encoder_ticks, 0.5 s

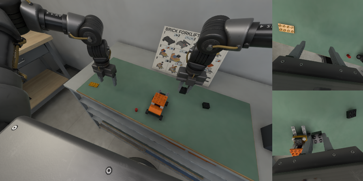R joints 109 9 -112 93 -70 18 -9, 535 -86 145, 0 0 -100, 2 -100 0, 30. L joints 113 44 -122 115 -69 9 -24, 477 319 118, 0 0 -100, -4 -100 0, 78. Torso joints 775. Base. Head 19 52. Camera 121 25 584, 59 20 -78, 33 -94 0
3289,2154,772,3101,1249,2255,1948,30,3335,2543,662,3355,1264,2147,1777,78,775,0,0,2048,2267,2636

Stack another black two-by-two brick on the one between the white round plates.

3302,2025,794,3066,1261,2282,2151,0,3326,2664,596,3208,1267,2147,1543,78,775,0,0,2048,2267,2636
